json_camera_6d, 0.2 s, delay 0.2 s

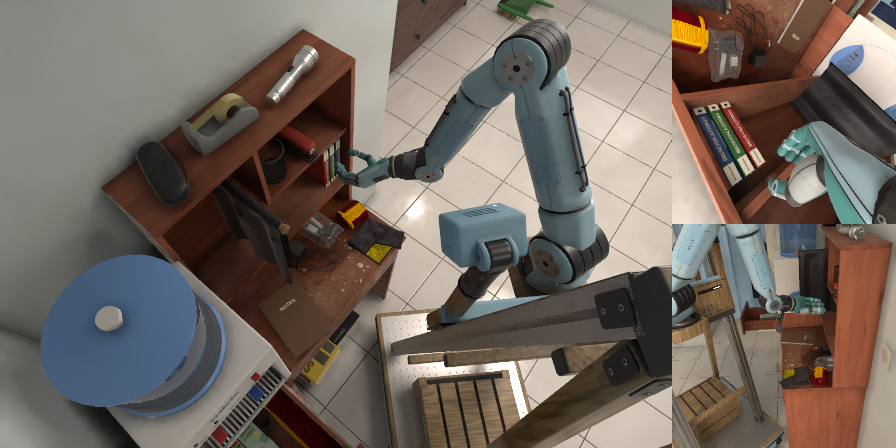R 32 -177 1212, -70 -57 42, -58 81 13, 33, tips 15 23 124, 21 71 125, 4 71 125, -12 71 122, -28 73 109. Camera 1357, -2 -46 -89
{"arm": {"position": [0.032, -0.177, 1.212], "rotation": [0.410, 0.153, 0.899, -0.579, 0.805, 0.128], "gripper": 0.033, "thumb": [0.015, 0.023, 0.124], "index": [0.021, 0.071, 0.125], "middle": [0.004, 0.071, 0.125], "ring": [-0.012, 0.071, 0.122], "little": [-0.028, 0.073, 0.109]}}

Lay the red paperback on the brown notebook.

{"arm": {"position": [0.008, -0.163, 1.225], "rotation": [0.377, -0.090, 0.922, -0.439, 0.859, 0.263], "gripper": 0.033, "thumb": [0.015, 0.022, 0.125], "index": [0.021, 0.071, 0.125], "middle": [0.004, 0.070, 0.125], "ring": [-0.012, 0.071, 0.122], "little": [-0.028, 0.074, 0.109]}}
